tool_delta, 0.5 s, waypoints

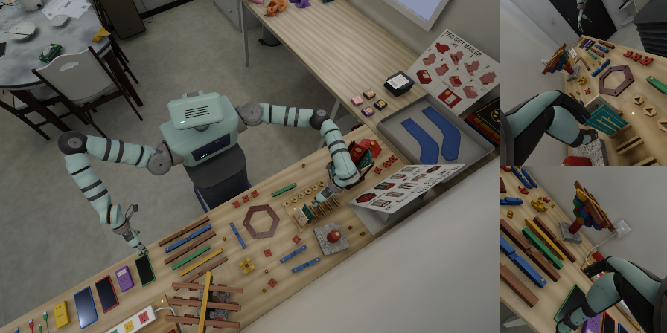R -516 1097 189, 0 100 0, 50 0 -86, 81, tips 13 -10 103, 18 89 104, 3 90 105. L 254 1073 355, 0 100 0, 77 1 64, 20, tips 12 -23 105, 18 -56 105, 4 -56 105. Base. Camera 2052, -4 90 44, 100 4 0

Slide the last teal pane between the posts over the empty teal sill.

R500500500500500500500 L502465515500500519501t500500500i500500500m500500501 B500500500
